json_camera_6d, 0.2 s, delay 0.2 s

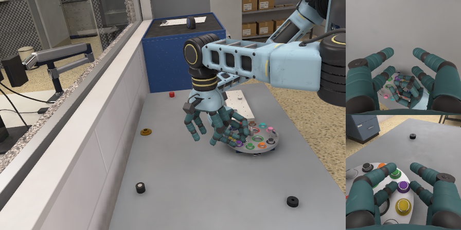R 204 69 854, 48 67 -56, -87 31 -38, 21, tips 19 -18 131, 19 18 131, -19 19 131, -19 -18 131. L 91 51 718, 11 89 45, -82 -17 54, 30, tips 18 23 131, 19 -23 131, -19 -22 131, -19 23 131. Base. Camera 531, -11 -88 -46
{"right": {"position": [0.204, 0.069, 0.854], "rotation": [0.080, -0.669, -0.739, -0.872, 0.312, -0.377], "gripper": 0.021, "thumb": [0.019, -0.018, 0.131], "index": [0.019, 0.018, 0.131], "middle": [-0.019, 0.019, 0.131], "ring": [-0.019, -0.018, 0.131]}, "left": {"position": [0.091, 0.051, 0.718], "rotation": [-0.561, 0.431, -0.707, -0.820, -0.175, 0.545], "gripper": 0.030, "thumb": [0.018, 0.023, 0.131], "index": [0.019, -0.023, 0.131], "middle": [-0.019, -0.022, 0.131], "ring": [-0.019, 0.023, 0.131]}, "base": [0.000, 0.000, 0.000]}

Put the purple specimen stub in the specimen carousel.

{"right": {"position": [0.199, 0.051, 0.857], "rotation": [0.077, -0.667, -0.741, -0.876, 0.310, -0.370], "gripper": 0.021, "thumb": [0.019, -0.018, 0.131], "index": [0.019, 0.019, 0.131], "middle": [-0.019, 0.019, 0.131], "ring": [-0.019, -0.019, 0.132]}, "left": {"position": [0.091, 0.051, 0.718], "rotation": [-0.561, 0.430, -0.708, -0.820, -0.174, 0.545], "gripper": 0.030, "thumb": [0.018, 0.023, 0.131], "index": [0.019, -0.024, 0.131], "middle": [-0.019, -0.023, 0.131], "ring": [-0.019, 0.024, 0.131]}, "base": [0.000, 0.000, 0.000]}
